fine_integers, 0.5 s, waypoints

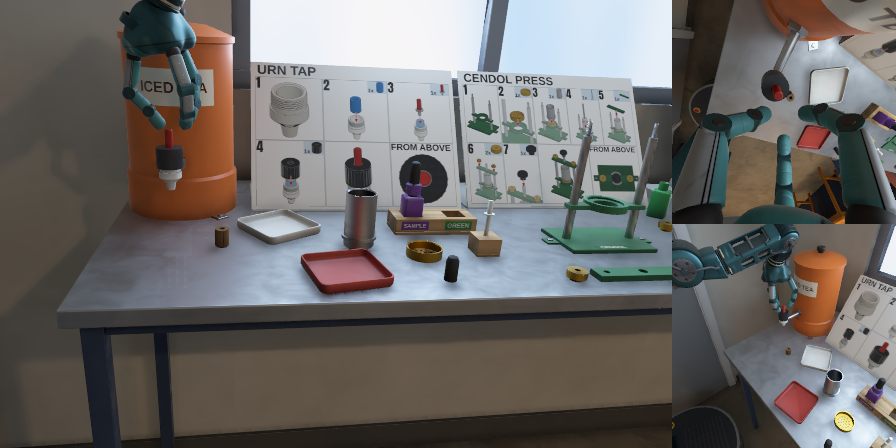R 564 -1 200, 7 -16 -98, 16 -97 17, 38, tips 0 -26 152, 24 14 152, -24 14 152. Base. Camera -236 -262 334, 94 2 -34, 4 -100 5
56424,-108,19998,29632,2533,815,3784,0,-2622,15228,2437,1407,15194,-2365,1365,15233,0,0,0

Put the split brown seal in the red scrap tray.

54595,-6703,16394,30401,-7002,652,3020,0,-2411,15220,2162,1269,15235,-2063,1249,15219,-1,0,-5
